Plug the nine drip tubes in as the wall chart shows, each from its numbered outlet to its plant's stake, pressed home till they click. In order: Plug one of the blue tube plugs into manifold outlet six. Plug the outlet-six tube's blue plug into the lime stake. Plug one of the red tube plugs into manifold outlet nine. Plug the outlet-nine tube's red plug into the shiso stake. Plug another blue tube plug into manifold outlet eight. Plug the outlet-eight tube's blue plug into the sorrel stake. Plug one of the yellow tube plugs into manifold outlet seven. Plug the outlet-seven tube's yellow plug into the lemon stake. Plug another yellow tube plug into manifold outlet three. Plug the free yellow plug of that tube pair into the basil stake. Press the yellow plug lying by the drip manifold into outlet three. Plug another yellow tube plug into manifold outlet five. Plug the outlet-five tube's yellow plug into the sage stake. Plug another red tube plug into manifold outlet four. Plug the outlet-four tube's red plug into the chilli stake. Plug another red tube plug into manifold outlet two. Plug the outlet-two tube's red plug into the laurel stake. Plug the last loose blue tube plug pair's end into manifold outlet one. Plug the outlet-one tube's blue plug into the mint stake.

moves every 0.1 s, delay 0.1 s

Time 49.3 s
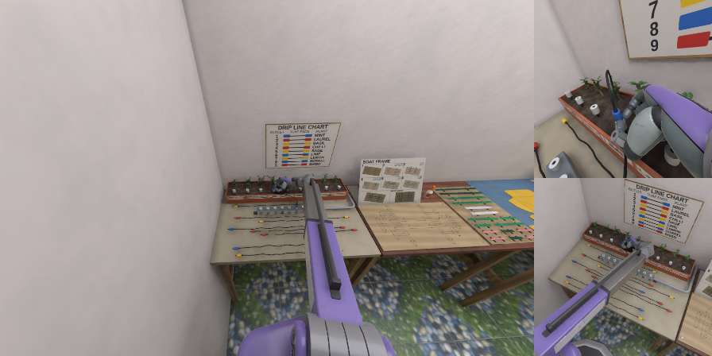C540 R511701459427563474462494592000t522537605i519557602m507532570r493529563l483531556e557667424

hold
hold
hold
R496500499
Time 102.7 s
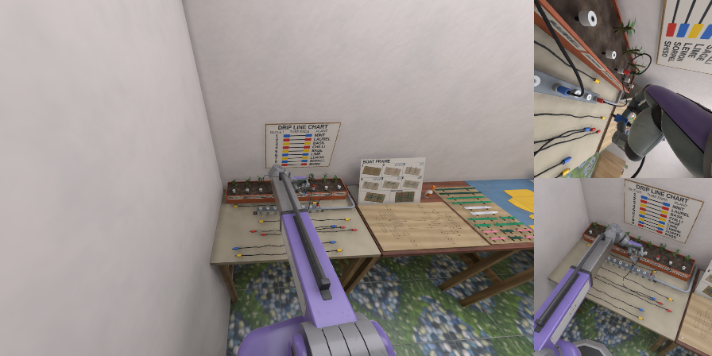C540 R558682428560556443560515578000t519537604i519558604m507532570r492529564l483531556e516643409

R523547507496504488500
R511545504
R504538501499500498500
R501529499
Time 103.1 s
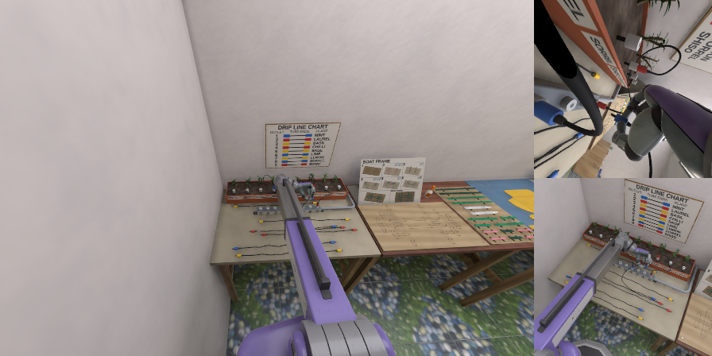C540 R568697431564542436567509574000t519537604i519558604m507532570r492529564l483531556e521663417

R500519499t501522481i505480486
R500509499t501520482i504482487
Rt500516486i503485491m500500499r500500498
Rt499512490i502489494m500499499l500500499
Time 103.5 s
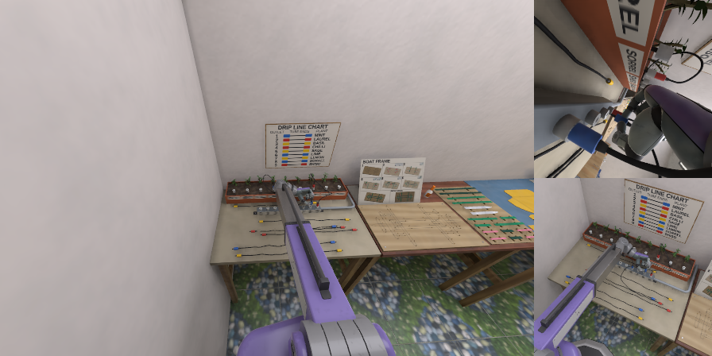C540 R569706431565542436567509574000t519537604i519558604m507532570r492529564l483531556e521671418

Rt500510491i502490495m500500499l501500500
Rt500510491l500500501
Rt500510491m500500501
hold
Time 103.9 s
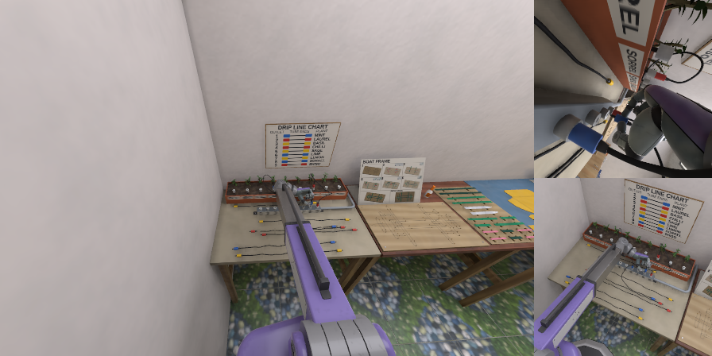C540 R569706431565542436567509574000t519537604i520559605m507532569r492529563l483531555e521671417

R500499499
hold
hold
R499500497503500495500
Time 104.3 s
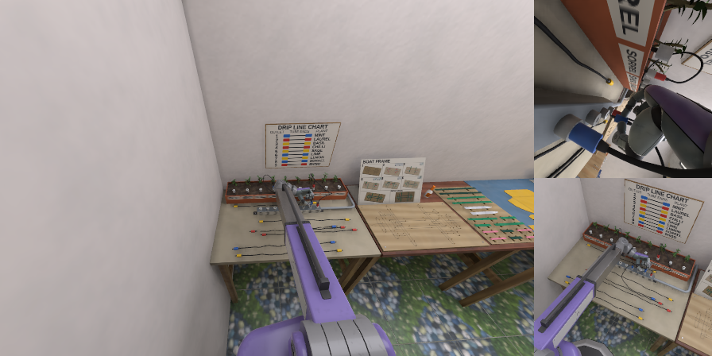C540 R568706431565542436567509574000t519537604i521559605m507532570r492529563l483531555e521671417

R498500496505500491500
R498502496505500492500
R499504498
R501506499
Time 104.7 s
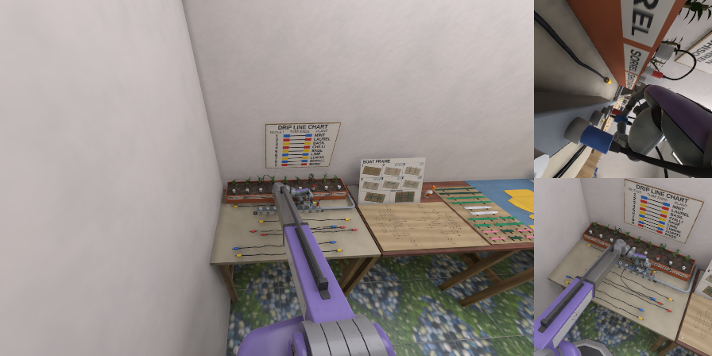C540 R568706430568539439567499574000t519537604i521559605m507532570r492529563l483531555e518675416

R501506499
R501507498
R501507498t502512491i501487492r499500500l501500502
R501508498t502514490i501485490
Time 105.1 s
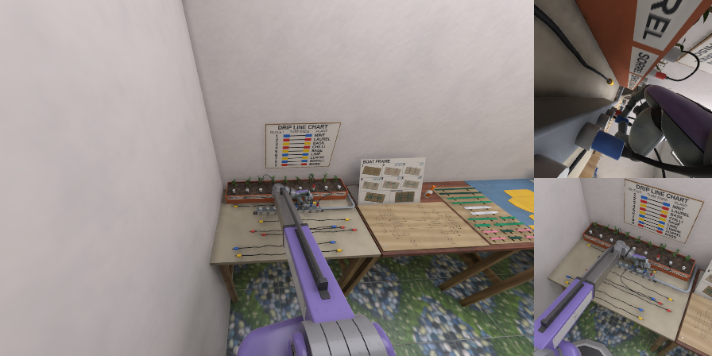C540 R568708430569539439567498574000t517537603i521559605m507532570r492529563l483531555e518677416

R502508498t503516489i503483488
R502509498t504518487i505480486r500500499
R502509498t505519485i505479483
Rt505520484i505478482
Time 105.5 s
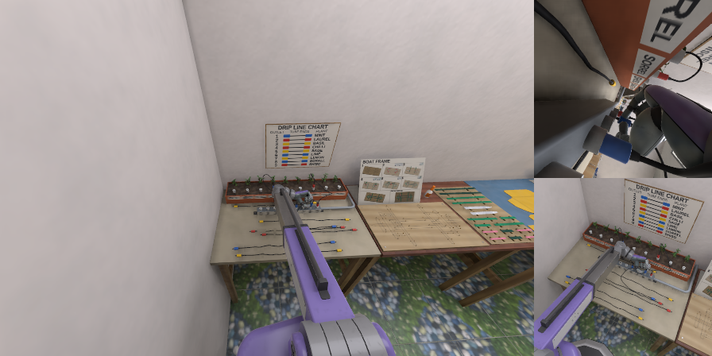C540 R568710431569539439567498574000t516538603i519559605m507532570r492529564l483531556e518679416

R502507497t505520486i506478481
hold
hold
hold
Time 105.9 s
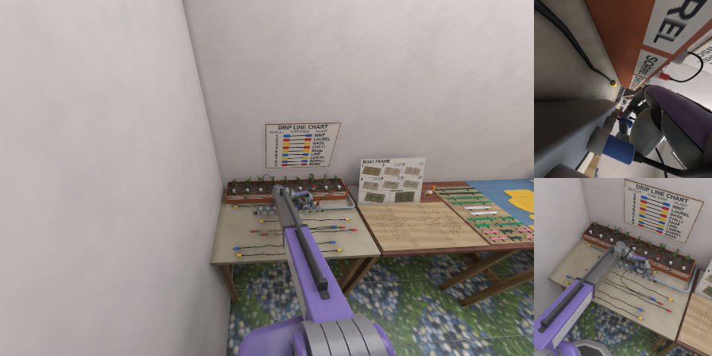C540 R568710431569540439567498574000t516538603i519559605m507532570r492529564l483531556e518679416

hold
hold
hold
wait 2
R502501498
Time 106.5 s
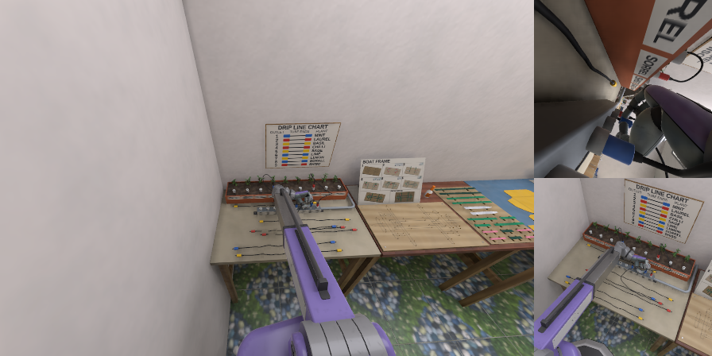C540 R568710431569540439567498574000t516538603i519559605m507532570r492529564l483531556e518679416

R502497497
R502493497
R502491497
R502492498t502522483i505480484
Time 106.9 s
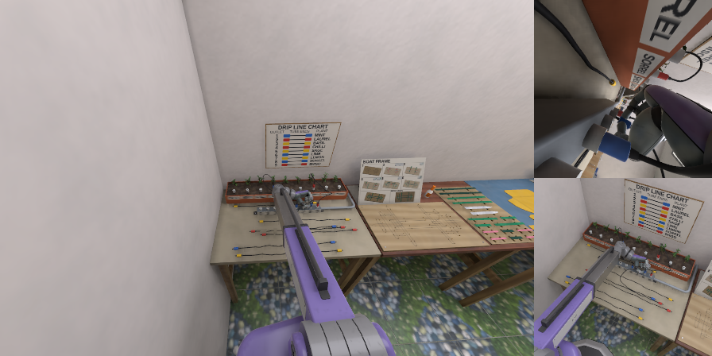C540 R568709430568539439567499574000t519536605i519557603m507532570r492529564l483531556e518678415

Rt501520484i504485489l501500500
Rt500515487i502489493m500500499r500500498l500500499
Rt499511490i501492496
hold
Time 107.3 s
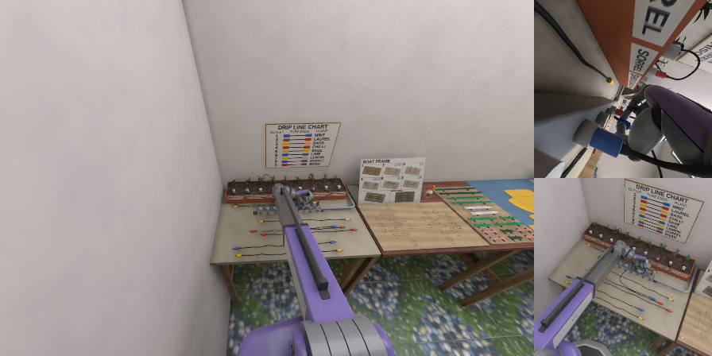C540 R568707430568539439567499574000t519536605i520557603m507532569r492529563l483531556e519676415

Ri502491495l501500501
hold
hold
hold
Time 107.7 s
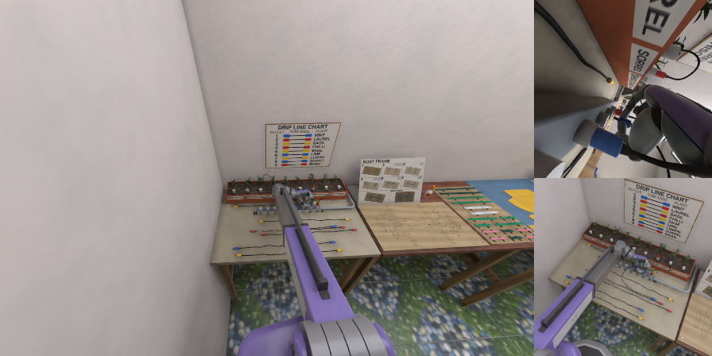C540 R568708430568539439567499574000t518537604i521558604m507532569r492529563l483531556e519676415

hold
Rt500510492m500501501r499500500
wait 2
R499500501500500497500
R498501503501500493500
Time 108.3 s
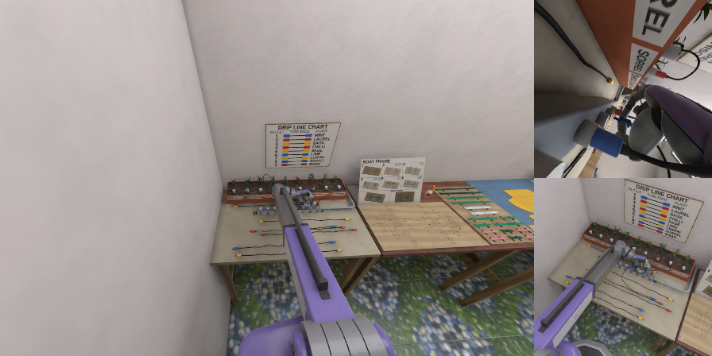C540 R568708430569539439567499574000t518537604i521558604m507533570r492529563l483531556e518677415

R498503503
R500504501500500497500
R501504499
R501504499
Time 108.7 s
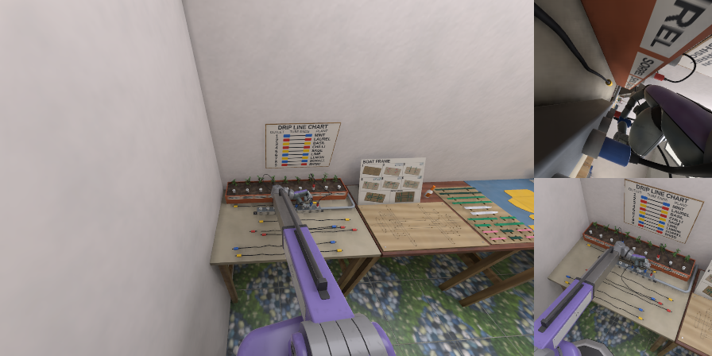C540 R568708431571535439567494574000t517537604i521558604m507533570r492529563l483531556e517680416

R500504499t502512490i500488492l501500501
R500504499t502514489i500486491
R500504499t503517487i501484489
R500504499t504518486i503482487
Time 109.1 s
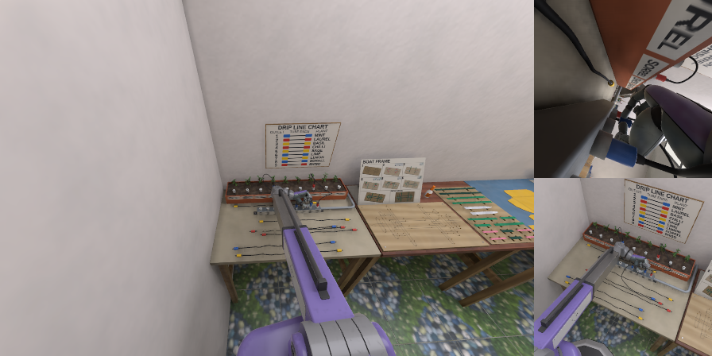C540 R567710431571535439567494574000t516537604i520558605m507533570r492529563l483531556e517681417

R500504499t504520483i503480484
R501506498t505521482i504479483
R502507498
R502508498
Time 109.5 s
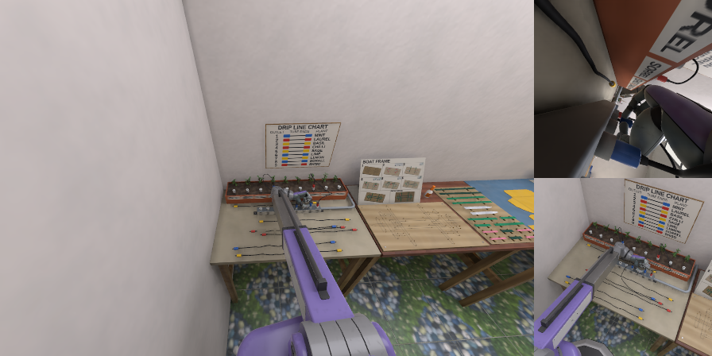C540 R567710431571535439567494574000t515538603i519559605m507533570r492529563l483531556e516682417

R502510498
R502510498
Rt505519486i505477481
hold
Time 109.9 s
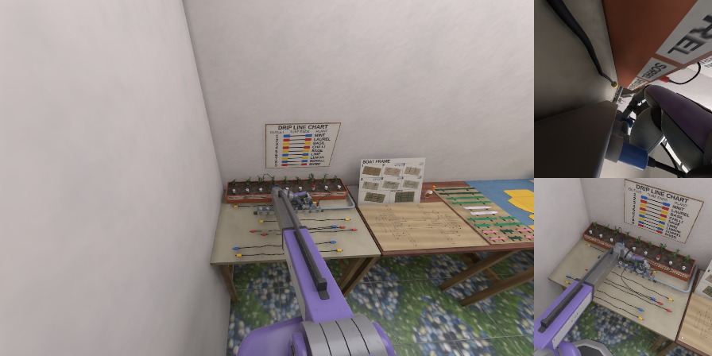C540 R567712431571535439567493574000t515538603i519560605m507533570r492529564l483531556e517684417

hold
R502503499
R502499499t504515489i504482486
R502498498t501506497i501493496l500500501
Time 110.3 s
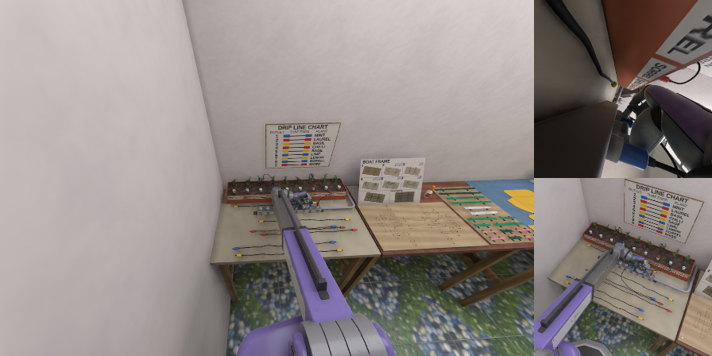C540 R567712432571535439567493574000t515538603i519559605m507533570r492529564l483531556e517684417

Rt499500500i500501500r500499500l500499500
Rt499499500r501500500l501500500
Ri500502501r500501500l501500500
Rt500499500i499502501r500501500
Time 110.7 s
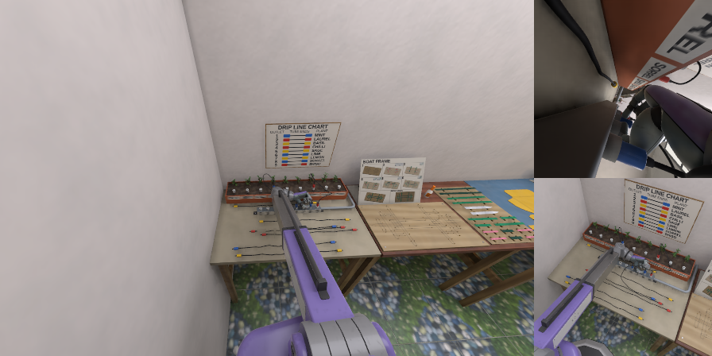C540 R567711431571535439567494574000t515537604i519560605m507533570r492528564l482530556e517683416

Rt500497500i499504501
R501499499t501493500i499507501m500500505r499500503l500501504
Rt501491501i498510500r499501507l500500505
Rt502492502i499506500m500502511r499500505l500501509
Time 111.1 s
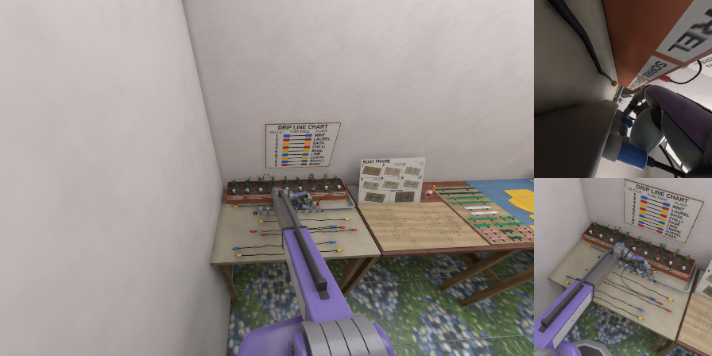C540 R567711431571535439567494574000t515534603i518564606m507533571r492529565l483531557e517683416

Rt502496500i500502499m500502511r500500506l500500505
Rm499503509r500500505l500501508
Rm500501504r500501504
Ri500499500m500501503r500501503l500501506
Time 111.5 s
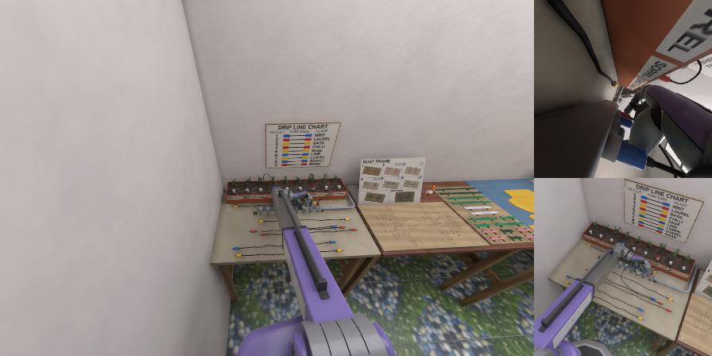C540 R567711431571535439567494574011t517526604i517570605m507535584r492529573l482531565e517683416

Rm500501502r500501502l500501502
Rr500501502l500501502
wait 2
R497489502500499500500
R494477504500498501500t500501500i500498500
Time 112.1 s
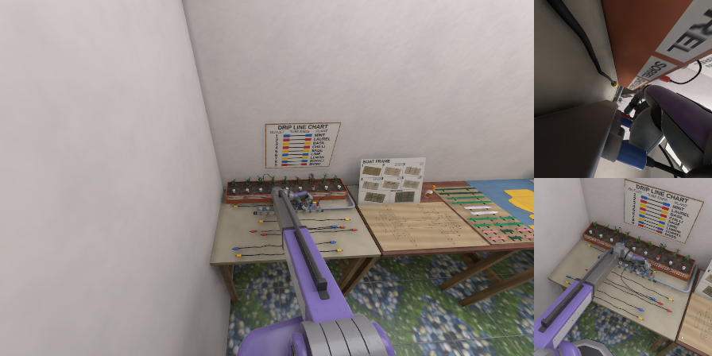C540 R567711431571535439567494574012t518526604i517570605m506536586r492531578l482532570e517683416

R494462503500495502500t500503500i500497499r500500499
R497452498500492504500t500501500i500499500
R502444493500490505500
R507441488500489505500
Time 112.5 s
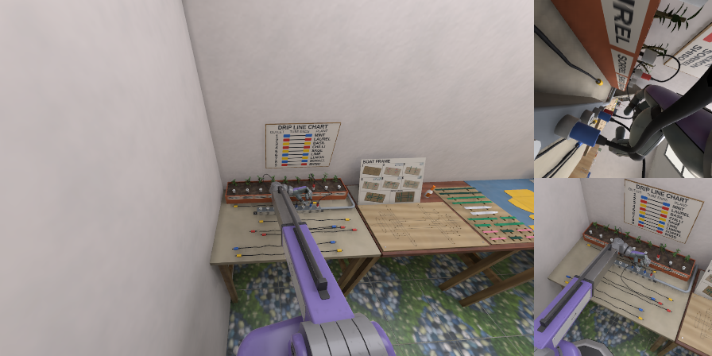C540 R566699432573537443562496578009t518528604i518568605m506536586r492531578l482532570e515671414

R511441485500489505500
R513443482500489505500
R516444479500489505500
R519446476500489504500
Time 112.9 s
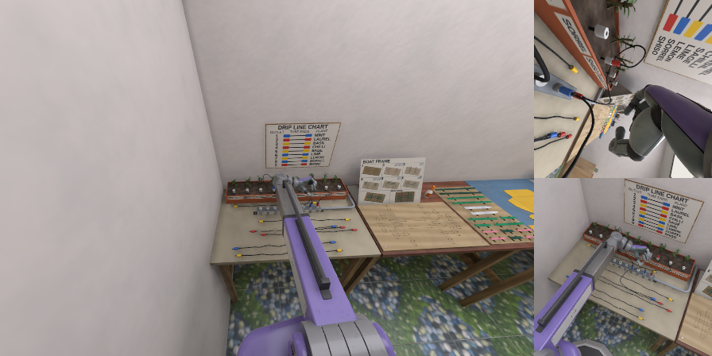C540 R569674427578543456549501587010t518527604i517568605m506536586r492531578l482532570e521642397

R522450473500489504500
R526454470500489505500
R531465464500489505500
R534481460500489505500
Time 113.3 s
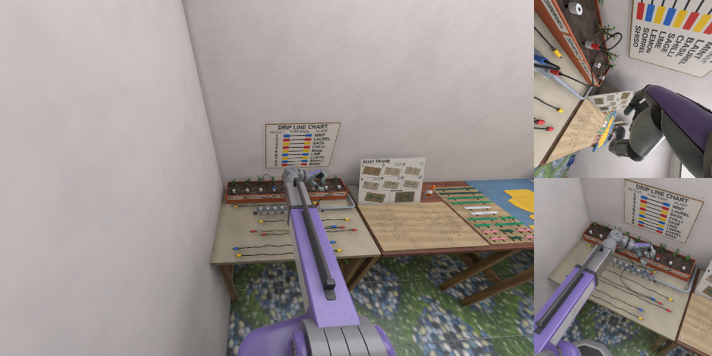C540 R577658418581548466537503593010t518527604i517568605m506536586r492531578l482532570e529628384

R533507463500489505500
R528530471500489505500
R518547484500489505500
R511555493500489505500
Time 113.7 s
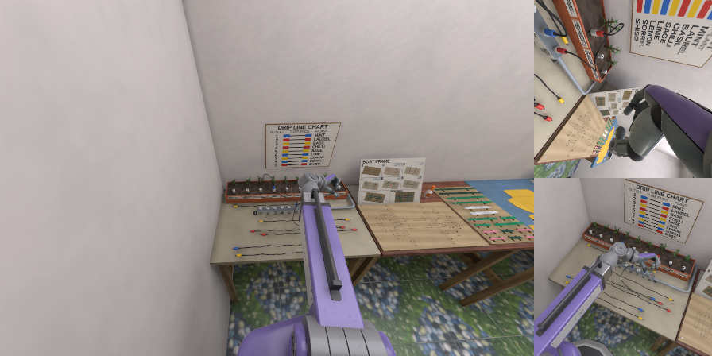C540 R589658405582554478522505597010t518527604i517568605m506536586r492531578l482532570e542626364

R506558499500489505500
R505559500500489506500
R503558499500489506500
R503558496500489506500
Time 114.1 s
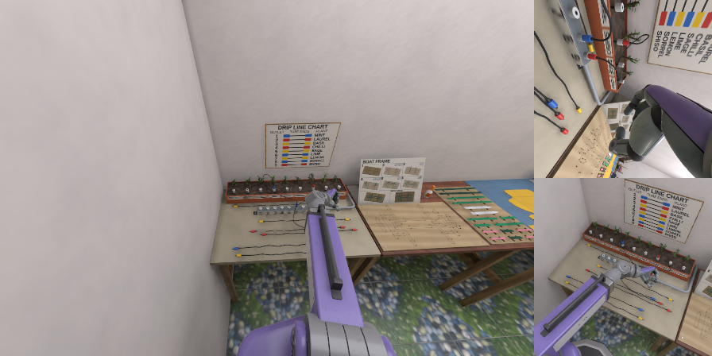C540 R592680404581558490507507600010t518527604i517568605m506536586r492531578l482532570e548641357

R502557494500491505500
R501554493501493504500
R500547494500496503500
R500539495500498502500
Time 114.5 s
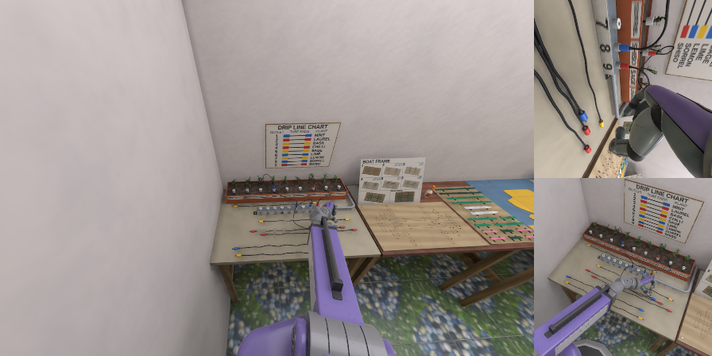C540 R593703403578563500495506600010t518527604i517568605m506536586r492531578l482532570e553658353

R501530497
R501522498
R500512499
hold
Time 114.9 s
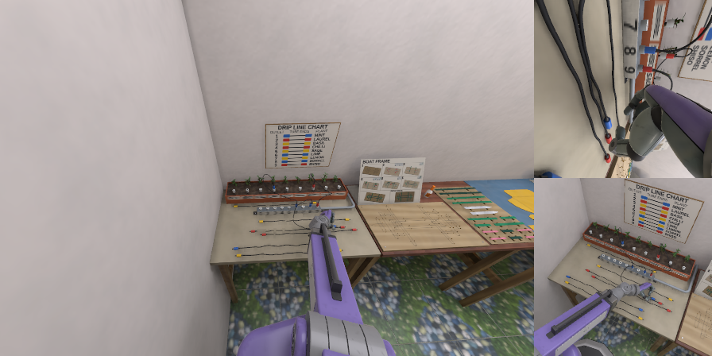C540 R593716402577564501493506600010t518527604i517568605m506536586r492531578l482532570e554668352

R500500500
hold
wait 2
R507502501500501500500
R514506502
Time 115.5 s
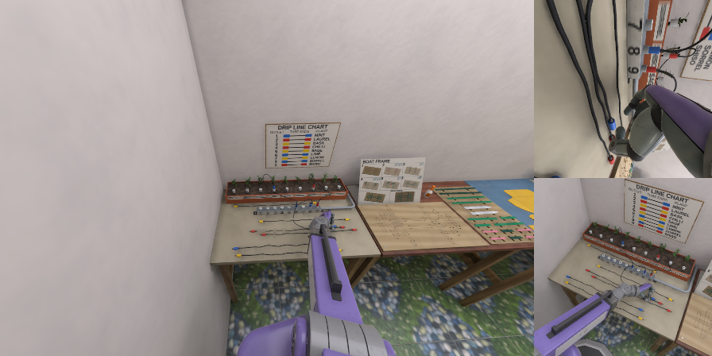C540 R593717402577564501493506600010t518527604i517568605m506536586r492531578l482532570e554669352

R516509502500502500500
R512510502
R508510501
R504510501
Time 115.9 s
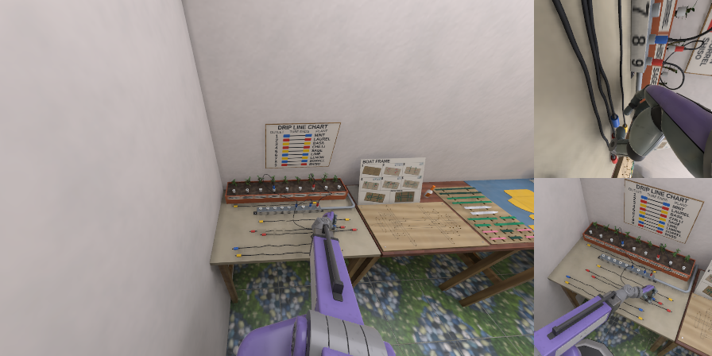C540 R598720403577564500495506600010t518527604i517568605m506536586r492531578l482532570e558672354

R501506504
R500502509
R500500512
R500500512
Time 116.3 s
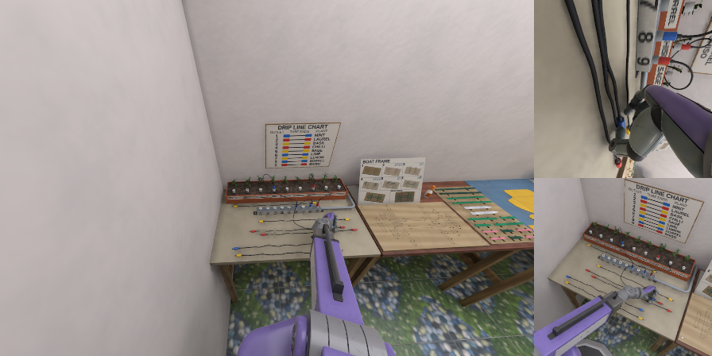C540 R599723404577564500495506600010t518527604i517568605m506536586r492531578l482532570e558674356

R500502506
R500504501
R500504498
hold
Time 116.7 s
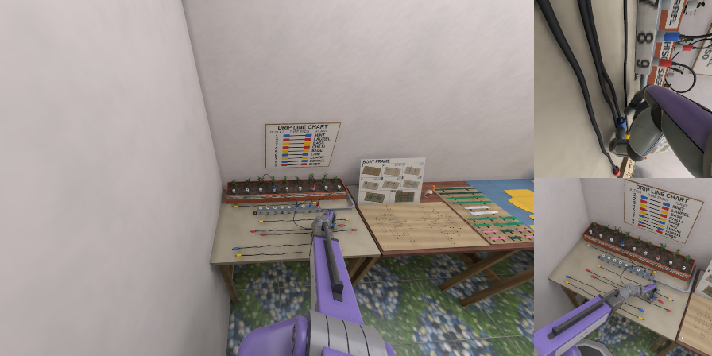C540 R599723407577564500495506600010t518527604i517568605m506536586r492531578l482532570e559675358

Rt500503500i501496499
Rt500504500
hold
Rt500503500i501495499
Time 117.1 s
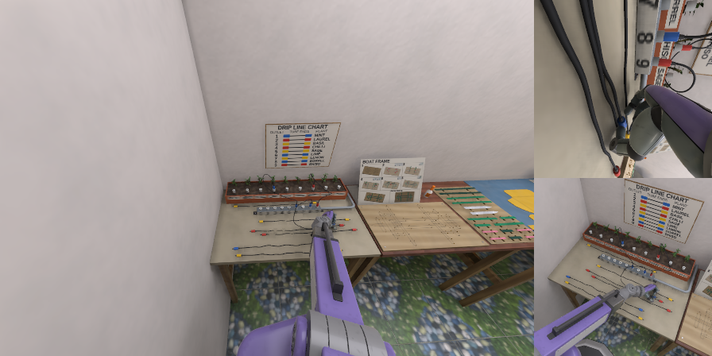C540 R599723407577564500495506600008t517529604i517569605m506536586r492531578l482532570e559675358

hold
hold
Rt501502500
Ri501495499
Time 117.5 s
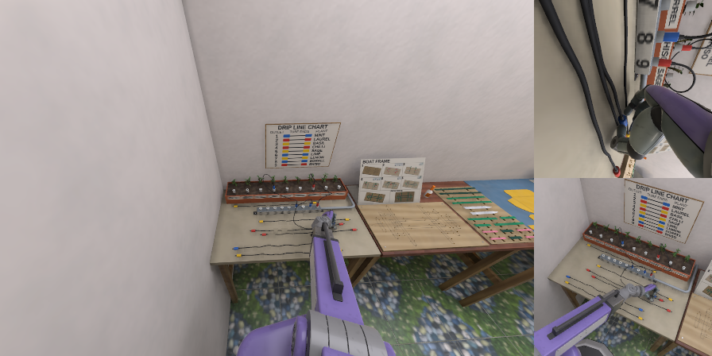C540 R599723407577564500495506600005t517532604i518567605m506536586r492531578l482532570e559675358

hold
Rt500502500
Ri500496500
Ri501496500
